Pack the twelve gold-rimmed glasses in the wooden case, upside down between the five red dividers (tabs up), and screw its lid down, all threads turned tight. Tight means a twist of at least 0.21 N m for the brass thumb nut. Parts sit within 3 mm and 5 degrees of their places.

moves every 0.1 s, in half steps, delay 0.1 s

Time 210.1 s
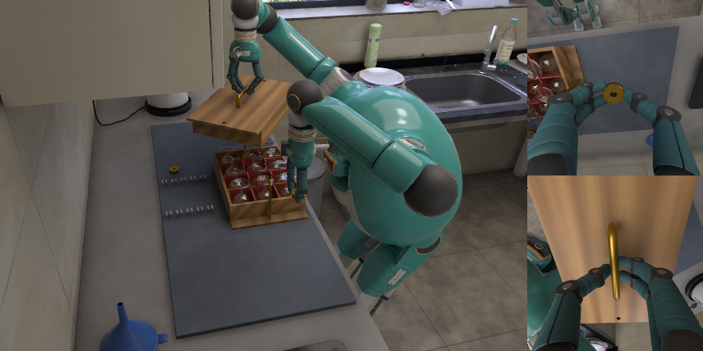C534 R497644562501600500406501533006t500488645i512511646m488511646e508613631 L528661465500600500508500400021t500519645i512481647m488482646e583626419

R523500405500452500500e483492413
R522502408500454500500e486496414
R520498414498458501500e493496420
R517500430498464499500e495500434
R511498449500474500500e499500449
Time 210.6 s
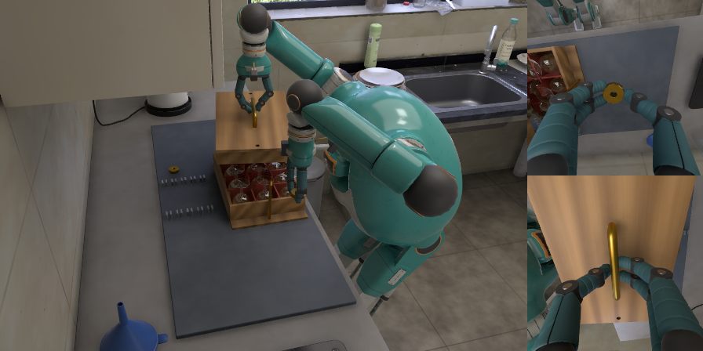C534 R503645537500600500401500490006t500488645i512511646m488511646e504611608 L528661465500600500508500400021t500519645i512481647m488482646e583626419

R507498469500484500500e501498469
R504498487
hold
hold
R501510498498500499500
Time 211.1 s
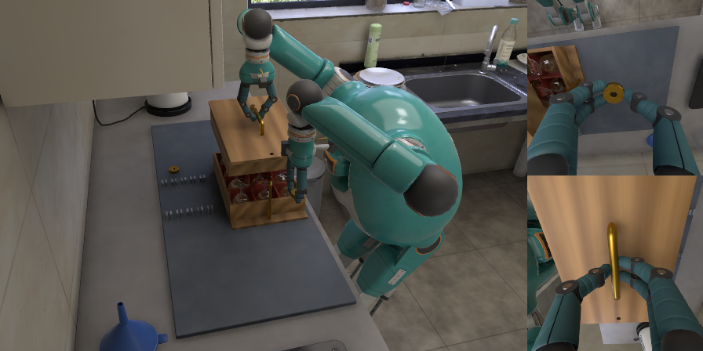C534 R504645529501600500403501476006t500488645i512511646m488511646e504611600 L528661465500600500508500400021t500519645i512481647m488482646e583626419

R501524496
R501536498
R500540500
R502544501
R502546501
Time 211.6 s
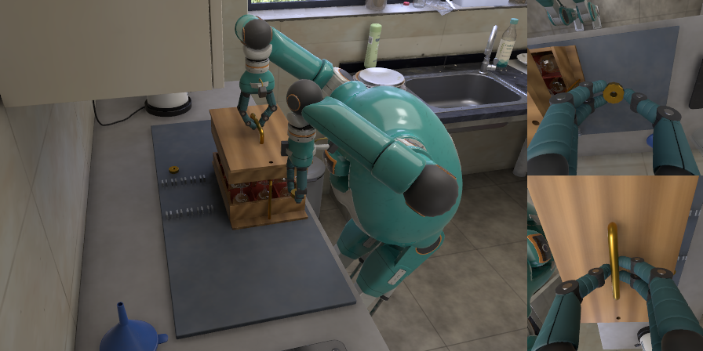C534 R505653529501600499403501476006t500488645i512511646m488511646e501615601 L528661465500600500508500400021t500519645i512481647m488482646e583626419

R500540500
R500528500
R500514500
hold
hold
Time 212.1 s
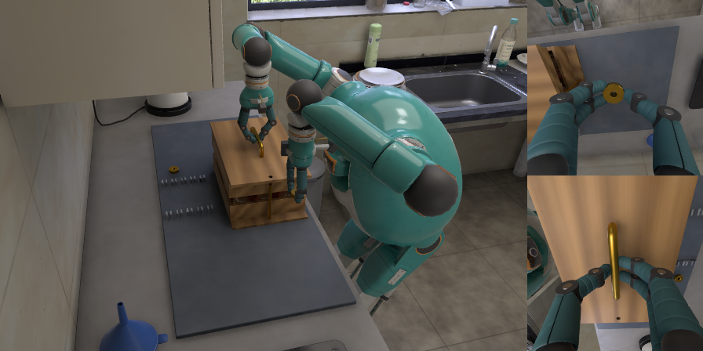C534 R505663529501600499403501476006t500488645i512511646m488511646e499619602 L528661465500600500508500400021t500519645i512481647m488482646e583626419

Li500514494m500509497
hold
R502498501498502499500
R501500502496502499500e503496511
R499504502
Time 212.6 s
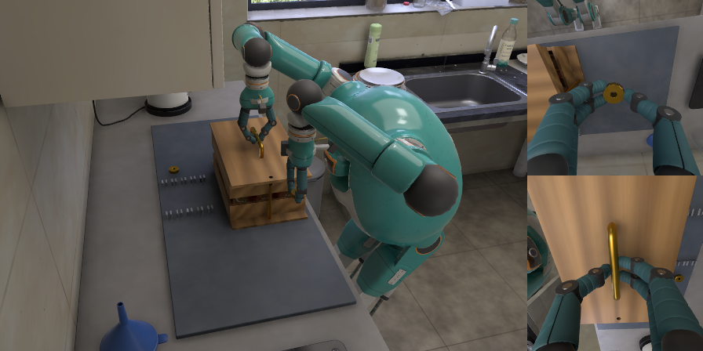C534 R505663529501600499403501477006t500488645i512511646m488511646e498619603 L528661465500600500508500400020t500519645i512481646m488482646e583626419

R500506500
R500508500
R500508500
R500508500
R502508501
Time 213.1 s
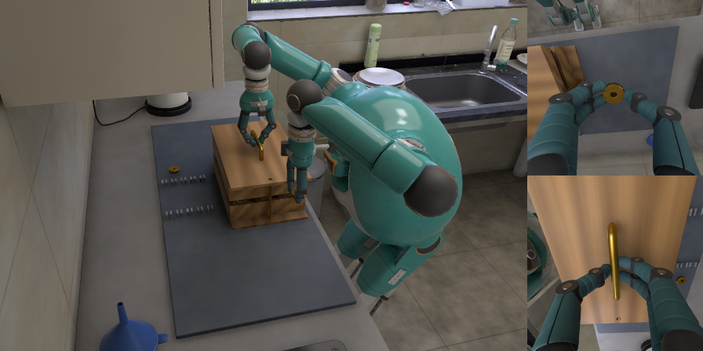C534 R505665529501600498403501477006t500488645i512511646m488511646e498620604 L528661465500600500508500400020t500519645i512481646m488482646e583626419

R502508501
R500508500
R500508500
R500508500
hold
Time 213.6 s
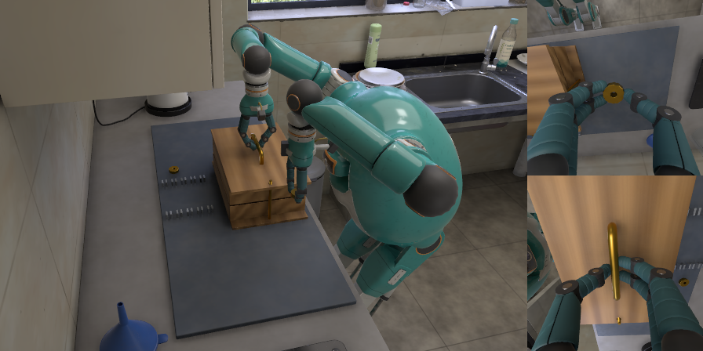C534 R505668529501600498403501477006t500488645i512511646m488511646e497621604 L528661465500600500508500400020t500519645i512481646m488482646e583626419

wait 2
R500500500t500507497i500494498m500494498
Rt500501500i500499500m500499500
Rt500498500i500502500m500502500
Rt500497500i500503500m500503500
Rt500497500i500504500m500504500
Rt500493500i500507500m500507500
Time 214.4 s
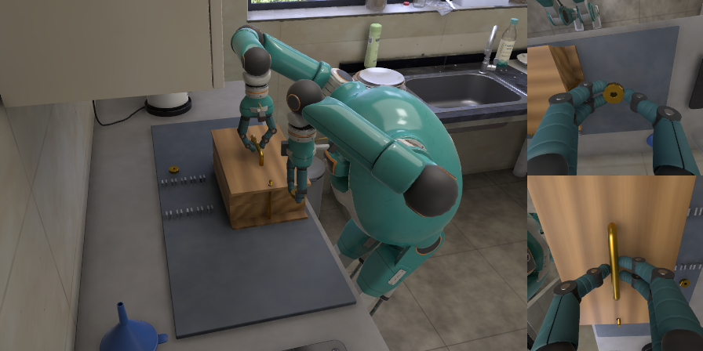C534 R505669529501600498403501477011t500485645i512513647m488513646e497621604 L528661465500600500508500400020t500519645i512481646m488482646e583626419

Rt500495500
Rt500496500i500505500
hold
Rm500501500
R500488500 L494498513500498500500
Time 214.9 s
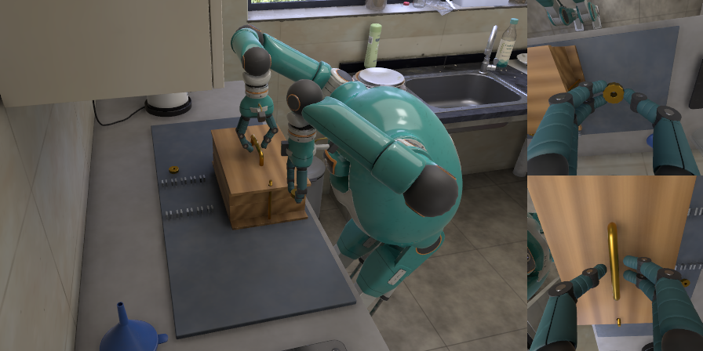C534 R505669529501600498403501477023t500479646i512520647m488519647e497621604 L528661465500600500508500400020t500519645i512481646m488482646e583626419

R502468501 L483496535500492500500
R490456505500510500500t500492500i500508500m500508500 L471494560500488500500
R467458513500528500500 L462492578500484500500
R439474521500548500500t500493500e509486519 L457492585500482500500
R416496529502568499500m500504500e504494520 L457492585500482500500
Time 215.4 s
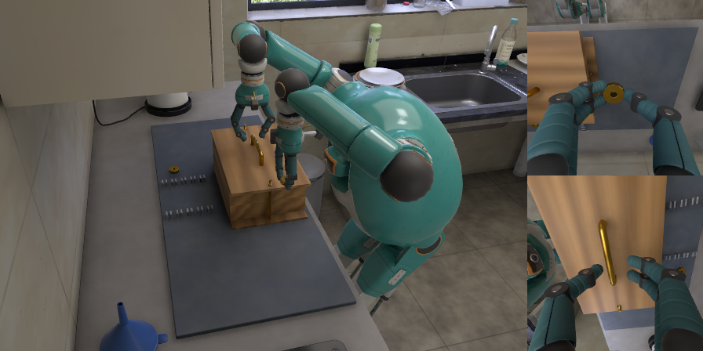C534 R500660530501600498400501491036t500473646i512526647m488525647e499618605 L522660479500600500517500402020t500519645i512481646m488482646e573621424

R402510533502582499500e499504518 L465492573500484500500
R398516534502586501500e496508513 L474494553500488500500
R400516534502586501500e496506507 L484496531501492502500
R400516534502586501500 L494498513
R398516534502586501500
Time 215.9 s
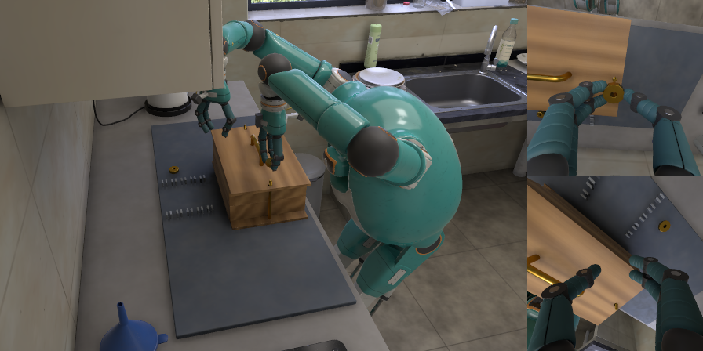C534 R474663539501600499422501562040t500471646i512528647m488528647e499619609 L514658494500600500529500404020t500519645i512481646m488482646e559615434

R398518534500584500500
R398518534500584500500
R400520534500584500500
R418534529500568500500
R449558518501542502500
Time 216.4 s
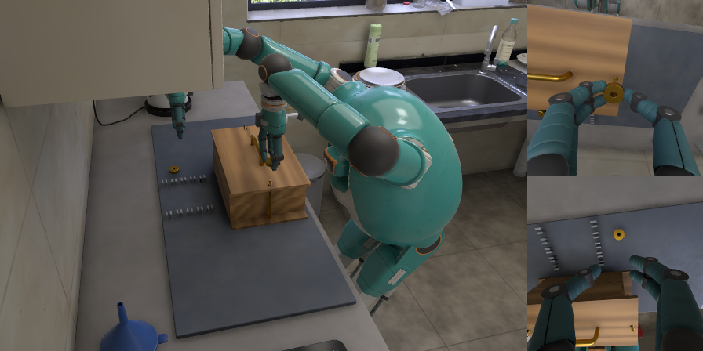C534 R447669548501600500488501599040t500471646i512528647m488528647e496624604 L514658494500600500529500404020t500519645i512481646m488482646e559615434

R477578508501520502500
R493584502499508502500e490526520
R498574499
R500554500
R500534500
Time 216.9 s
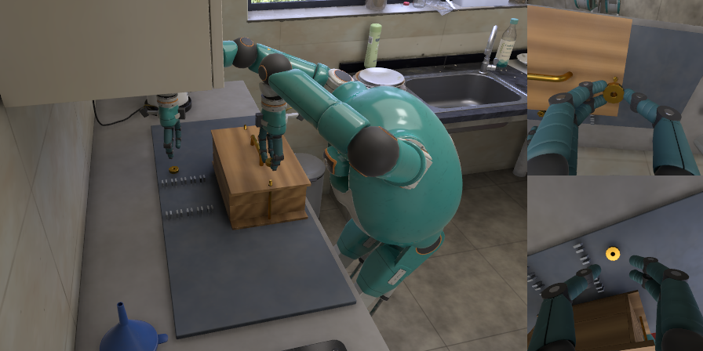C534 R442688550500600500503500600040t500471646i512528647m488528647e493632605 L515658494500600500529500404020t500519645i512481646m488482646e559615434

hold
Li500513496m500508498
hold
hold
R500520494 L499522498
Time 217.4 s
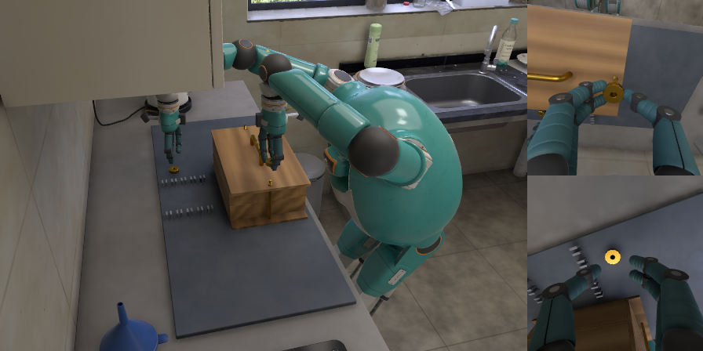C534 R442691550500600500503500600040t500471646i512528647m488528647e492633606 L515658493500600500529500404021t500519645i512481647m488481647e559615434

R499540489 L499542496
R499546491 L499548496
R498538493t500501500i500499500 L499540498
R501534498t500504499i500496499m500497499 L502530501
R500528500t500504500i500496500m500497500 L501520502
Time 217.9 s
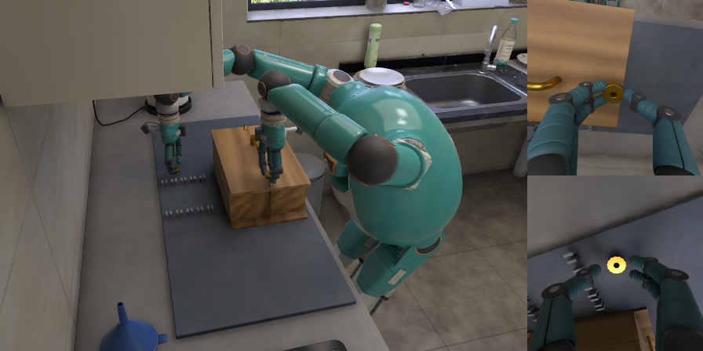C534 R442701548500600500503500600040t500471646i512528647m488528647e491637605 L514668493500600500529500404021t500519645i512481647m488481647e558619432

R500516500t500507500i500495500m500489500 L500516500
Rt500504500i500495500 L500514500
Rt500505500i500495500m500495500 L500508500
Rt500505500i500495500m500496500
Rt500502500i500499500m500498500
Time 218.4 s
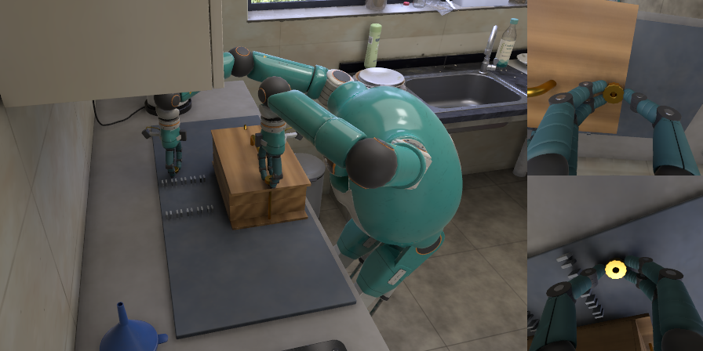C534 R442703548500600500502500600025t500478646i512521647m488520647e490639606 L514671493500600500529501404021t500519645i512481646m488481647e558620431

R500496500t500505498i500497498m500495498
R502482501t500508496i500494497m500492497
R506464502500496500500t500510496i500492497m500491497
R515444505500474500500t500510496i500492498m500491497
R522428509500446500500t500511496i500492498m500491497
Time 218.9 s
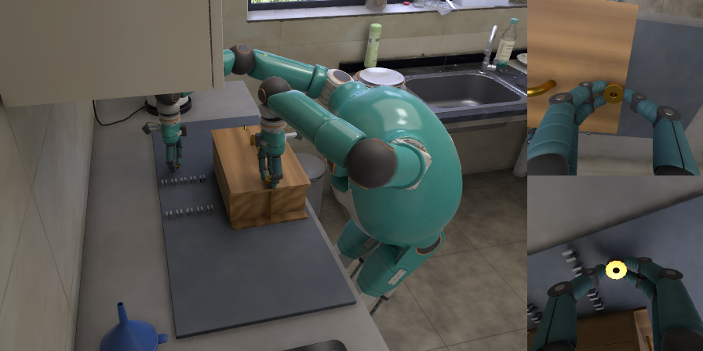C534 R443698548500600500499500600022t500480645i512520646m488518646e491637606 L514671493500600501529501404021t500519645i512481646m488481647e558620431

R530416511502418501500t500512496i500491498m500490497
R536410511502400501500t500514495i500489497m500488496e517460520
R540406512500394500500e520458523
R544408513500392500500
R559424520502390501500
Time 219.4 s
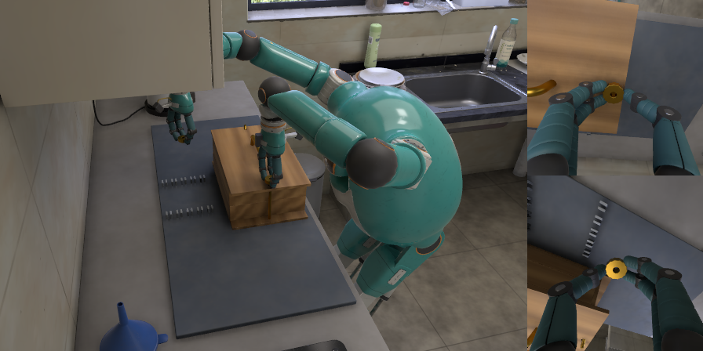C534 R452675551500600500426500567021t500480645i512519646m488517646e495628611 L514671493500600501529501404021t500519645i512481646m488481647e558620431

R574442525502390501500
R586462528500392500500
R593476530500392500500e519492560
R595484531500392500500e520496558
R598486530500392500500e520498552
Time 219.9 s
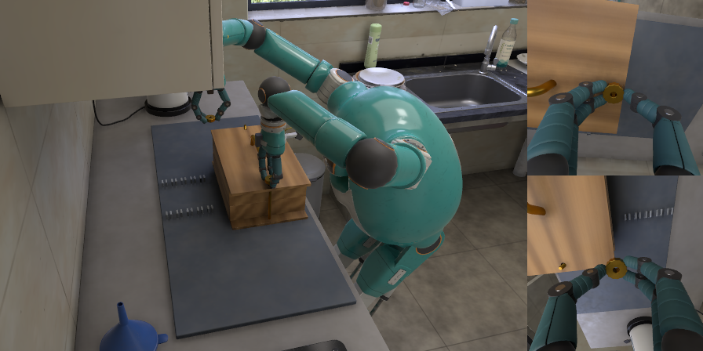C534 R474663558499600500404499473021t500480645i512519646m488517646e499623625 L514671493500600501529501404021t500519645i512481646m488481647e558620431

R591488530501392498500e516502543
R582488527502394499500
R561492519501414498500
R540496512501438498500
R519498506501466498500
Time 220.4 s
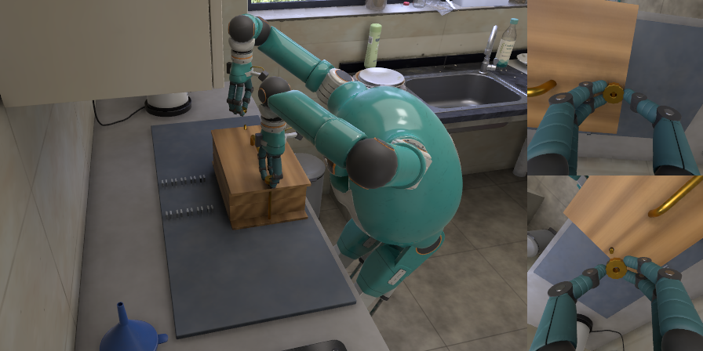C534 R494659565500600500461500408021t500480645i512519646m488517646e503624636 L514671493500600501529501404021t500519645i512481646m488481647e558620431

hold
hold
hold
hold
R500522500
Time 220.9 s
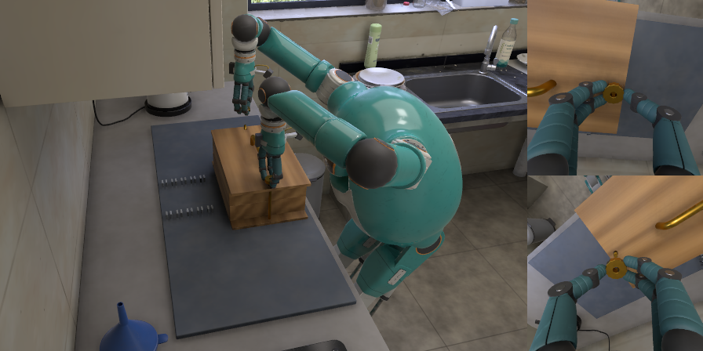C534 R496659566500600500470500405021t500480645i512519646m488517646e503625636 L514671493500600501529501404021t500519645i512481646m488481647e558620431

R502542499e499512510
R502546499e499512510
R500538500
R500528500
R500520500
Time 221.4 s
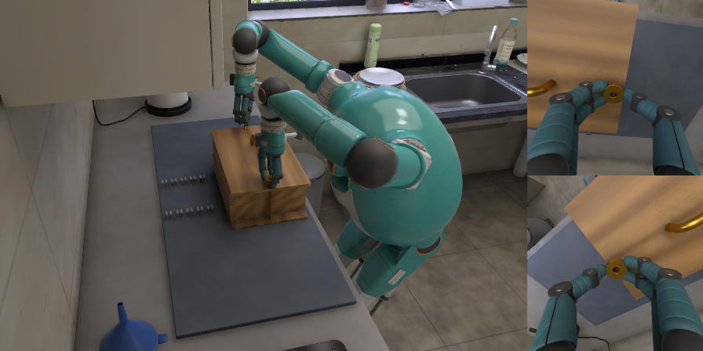C534 R496669566501600500470500405021t500480645i512519646m488517646e502627638 L514671493500600501529501404021t500519645i512481646m488481647e558620431

R500516500
R500518500
R498516501
Ri500489496m500491497
Ri500487495m500497499
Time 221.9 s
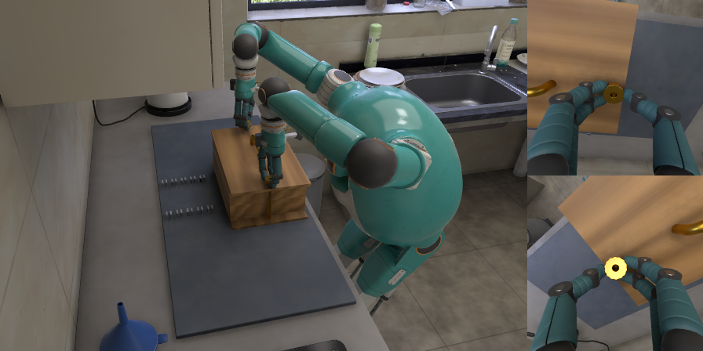C534 R496672566501600500470500405018t500481644i512520646m488512644e502629639 L514671493500600501529501404020t500519645i512481646m488481647e558620431

hold
hold
R498502501499500496500
R498502501497500489500
R496502501497500482500
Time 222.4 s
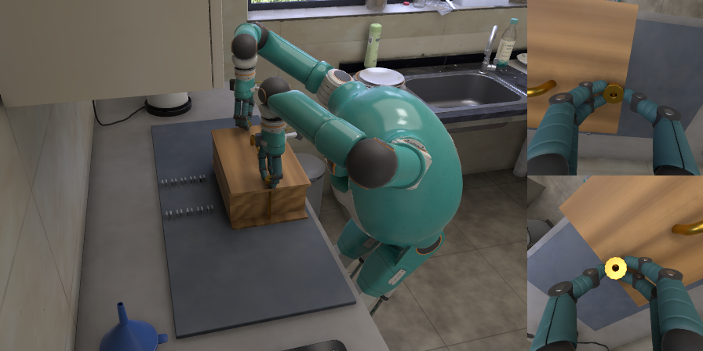C534 R496672566503600500470501405018t500481644i512520646m488512645e502629639 L514671493500600501529501404020t500519645i512481646m488481647e558620431

R496502501496500478500
R494502500497500476500
R494502500497500476500
R494502500496500478500
R496500501496500478500
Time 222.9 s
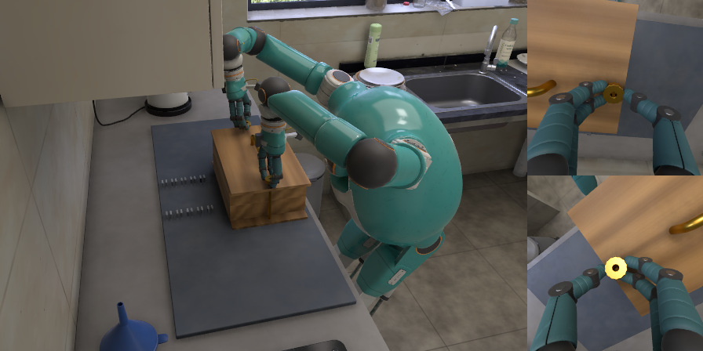C534 R496672566523597497470504405018t500481644i512520646m488513645e500633638 L514671493500600501529501404020t500519645i512481646m488481647e558620431

R496500501496500478500
R496500501497500482500t500510497i500490497m500498500
R498500501497500491500t500503499i500496499m500499500
R498500499499500498500t500499500i500501500m500501500
Rt500498500i500502500m500502500
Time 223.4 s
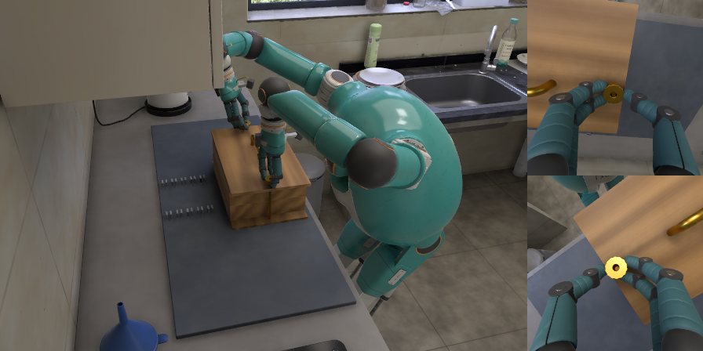C534 R495672566537593494471505404020t500481645i512521646m488513645e499636638 L514671493500600501529501404021t500519645i512481646m488481647e558620431

Rt500497500i500503500m500503500
R500500500t500496500i500504500m500505500
Rt500493500i500505500m500512501
Rt500495500i500503500m500514501
Rm500514501
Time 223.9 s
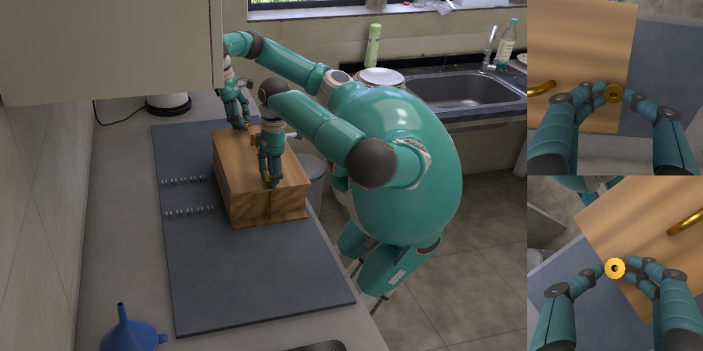C534 R495672566537593494471506404032t500474645i512526646m488520645e499636638 L514671493500600501529501404021t500519645i512481646m488481647e558620431

Rm500512501
Rm500509501
R502500501501500509500
R504500499504500520500e509482505
R504498499505500525500t500499501m500503502
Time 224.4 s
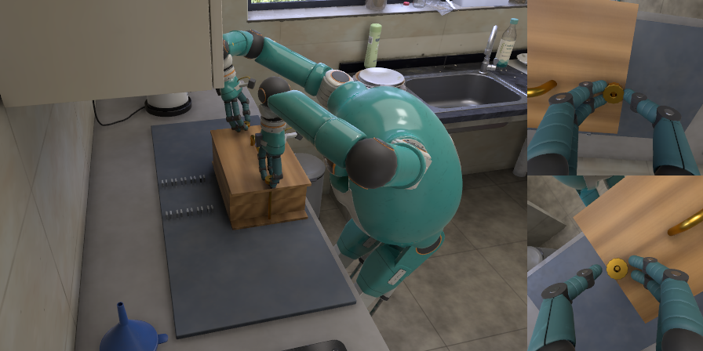C534 R495672566533594495471505404040t500473645i512527646m488532646e499636638 L514671493500600501529501404021t500519645i512481646m488481647e558620431

R504498499505500525500m500499501
R504500499504500526500m500495500
R504500499503500526500m500494499
R504500501503500524500
R504500501504500522500m500497500
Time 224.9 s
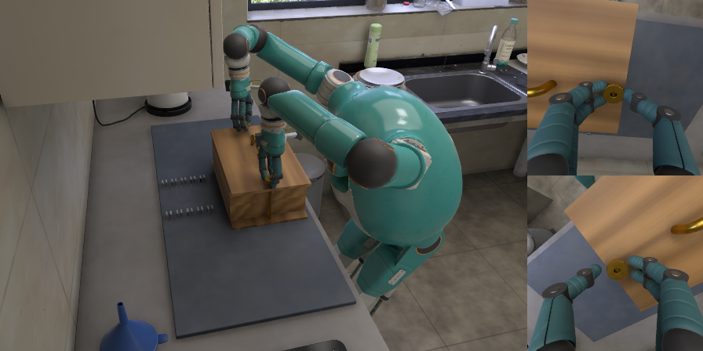C534 R496672566509600498470501405040t500472646i512527646m488529647e501631639 L514671493500600501529501404021t500519645i512481646m488481647e558620431

R502500501502500515500
hold
hold
hold
R498502499t500503499i500499500m500498500
Rt500507498i500496499m500495499
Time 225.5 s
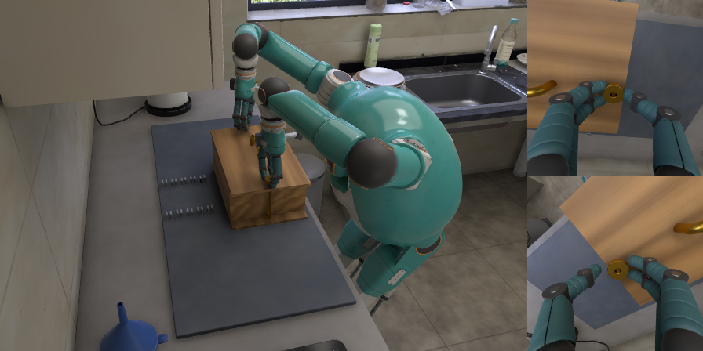C534 R496672566500600499470499405039t500472646i512527646m488527647e502630640 L514671493500600501529501404021t500519645i512481646m488481647e558620431

R498502499502500501500t500506500i500493500m500495500
Ri500496500m500495500
R498500499500500500500t500503501i500496501m500496501
R500500500t500504500i500501500m500495500
Rt500501500i500499500m500499500
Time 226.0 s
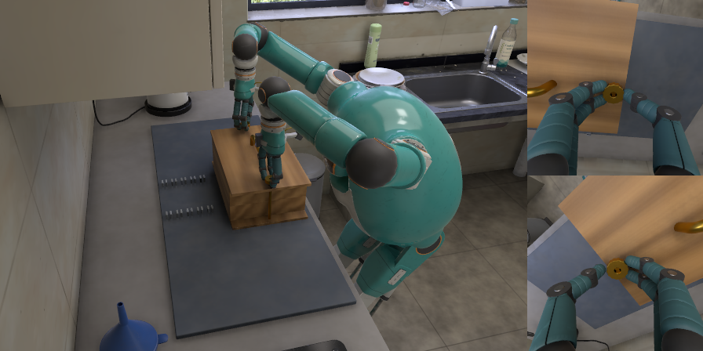C534 R496672566500600500470500405026t500479646i512522647m488521647e502630639 L514671493500600501529501404020t500519645i512481646m488481647e558620431

Rt500505498i500496498m500496498
Rt500509496i500492497m500493497
Rt500505498i500495499m500496498
Rt500505498i500495499m500495498
Rt500506498i500494499m500494498
Rt500507497i500493498m500493498
Rt500508497i500492498m500492498
R500500500500508500500t500510497i500491498m500491498 L500502500498508499500i500514495m500509497
R500500500500546500500t500515494i500487496m500487496e508484500 L498502499498546499500t500485494i500515495m500510497
R502500499501586498500t500516494i500487496 L498502499500586500500
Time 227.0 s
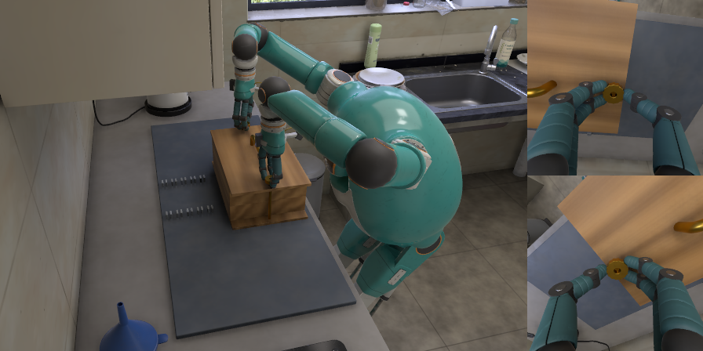C534 R496672566500600500464500407021t500482644i512520646m488519646e502629639 L514671493500600500523500403020t500519645i512481646m488481646e557620431

R502500499501606498500i500487496m500487496 L498502499500606500500e492512498
R501500498501610498500t500515494 L496502499498610499500
R501500498500610500500t500516494 L498502501498612499500
R501500498500610500500e511480499 L498502501500612500500
R499500498501612498500t500514495i500489497m500489497 L498502501500612500500
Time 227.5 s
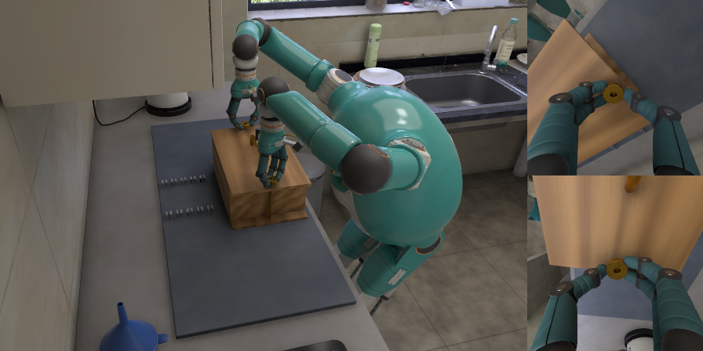C534 R496672566500600500406500467020t500482645i512520646m488519646e504626639 L514671493500600500440500420020t500519645i512481646m488482646e555624431

R499500498501612498500t500513495i500490497m500490497 L498502501498612499500
R499500498501610498500e511482499 L498502501498612499500e487514500
R497500497498610499500t500512495i500491497m500491497 L498502501500610500500
R497500497500612500500 L498502501500610500500
R496500499501612498500i500492497e511482499 L498502501500612500500e490516499
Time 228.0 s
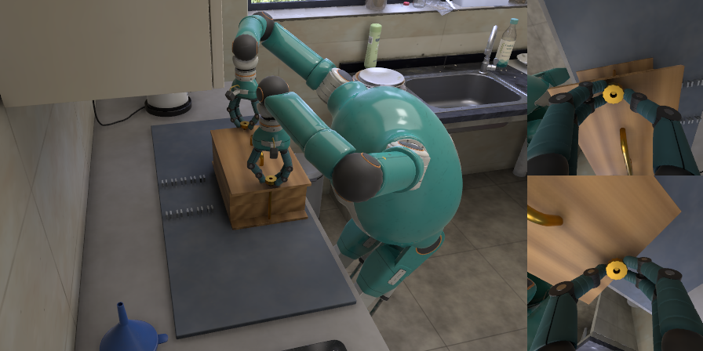C534 R496672565500600500430500571021t500481645i512519646m488518646e507620639 L514671494500600500402500519020t500519645i512481646m488482646e551629431

R496500499501610498500i500491497 L499502502500612500500
R496500499500610500500t500514495m500490497 L499502502500610500500
R496500501500612500500t500515494i500490497m500489496e511484499 L499502502500610500500
R496500501499612498500t500516494i500489497 L500502500500612500500
R496500501499610498500t500517493i500488496m500487495e513482500 L500502500500612500500e498506499
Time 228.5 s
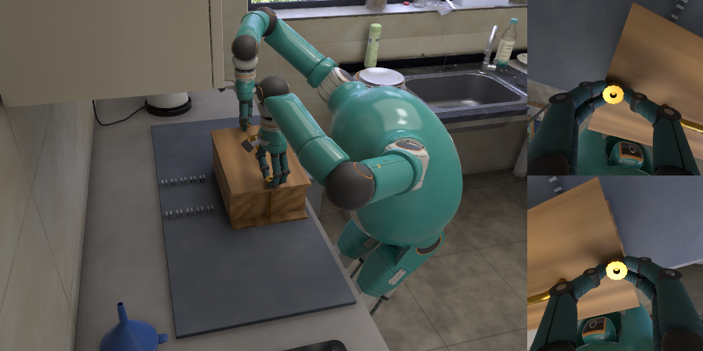C534 R496672565500600500524500597021t500481645i512519646m488518646e510616639 L514671494500600500465500594020t500519645i512481646m488481647e548634430

R495500503501610498500 L500502500500610500500e505496497
R497500503501612498500e506492500 L500502500500610500500
R497500503501612498500 L500502500501610498500e503500497
R497500503501610498500 L500502500501612498500
R499500504502610501500e499502502 L501502498500612500500e502498499
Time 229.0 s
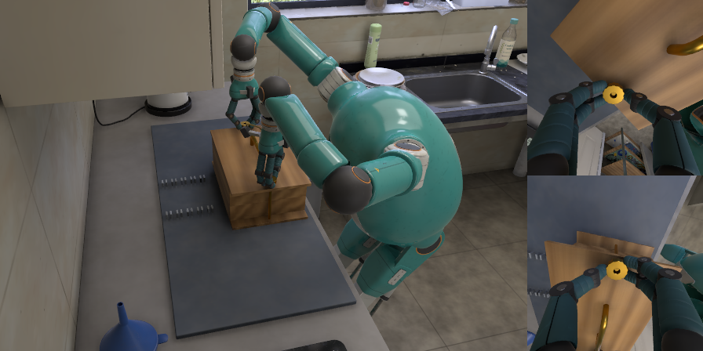C534 R495672565501600500592499539020t500482645i512519646m488519646e512613639 L515671494500600500554500584020t500519645i512481646m488481647e549634430

R499500504500610500500 L501502498500610500500e504496499
R499500504501612498500e497508503 L498502499501610498500
R499500504501612498500 L499502498501612498500e500502500
R501500502501610498500 L499502498500612500500e502498501
R501500502501610498500 L498502499500610500500
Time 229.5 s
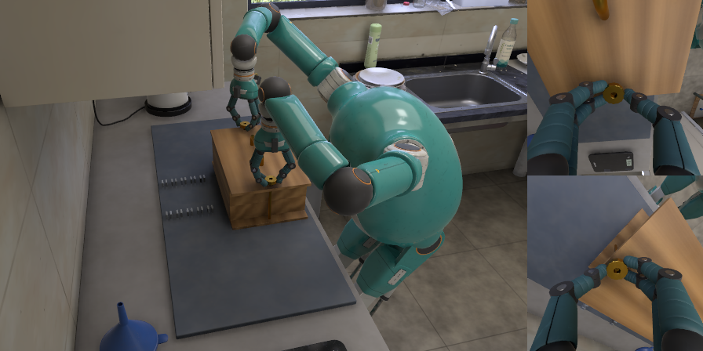C534 R495673566500600500582500442020t500482645i512519646m488519646e512614639 L515671493500600500600500498020t500519645i512481646m488482646e549635430

R501500502501604498500t500512496i500491497m500490497 L498502499499602498500t500488496i500511497m500507498
R502500501500566500500t500504499i500497499m500497499 L498502499499566498500t500496499i500504499m500502499e493508502
R500498500500516500500t500499500i500501500m500501500 L500500500500518500500t500501500i500499500m500499500
R500498500500458500500t500498500i500502500m500502500 L500500500500458500500t500502500i500498500m500498500
R498496499500414500500t500497500i500503500m500503500 L502500501500412500500t500503500i500497500m500497500
